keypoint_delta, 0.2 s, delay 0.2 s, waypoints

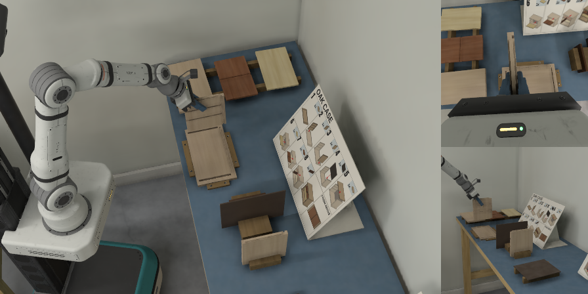R -122 1475 1251, 57 81 12, 22 -2 -97, 12. Base. Camera 1680, -3 81 59, 100 4 0

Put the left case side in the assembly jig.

R486561543500501492495503515 B500500500
